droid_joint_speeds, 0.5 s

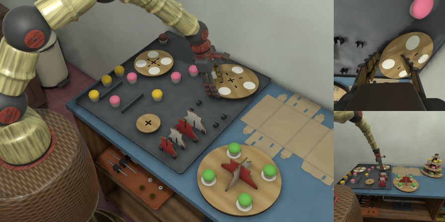R joints 13 36 31 74 -17 25 -109, 726 -198 846, 22 -18 -96, 92 36 14, 71. Torso joints 251. Base. Camera -144 -846 1899, 45 50 -74, 68 -73 -7

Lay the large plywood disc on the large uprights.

[-0.07, -0.08, 0.08, -0.04, -0.39, 0.05, 0.56, 0.47, 0.000, 0.000, 0.000, 0.000]
